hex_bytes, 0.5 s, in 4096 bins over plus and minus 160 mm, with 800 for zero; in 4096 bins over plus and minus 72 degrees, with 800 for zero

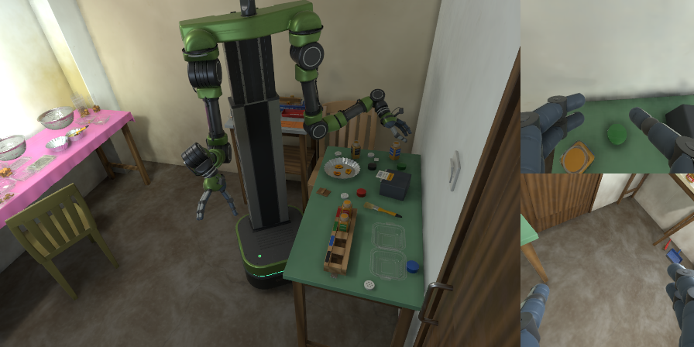R -256 847 883, 4 71 -70, -78 -42 -47, 126, tips 0 -75 146, 12 74 147, -12 74 147. L 617 920 1400, 66 65 -37, -49 0 -87, 49, tips 0 33 146, 12 -33 147, -12 -33 147. Base. Camera 1091, -7 61 79, 99 11 0

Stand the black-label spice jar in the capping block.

7F58118108008008000008008008008008008008008008008038137F08008008009CC800800800800800800800800800B553A8922
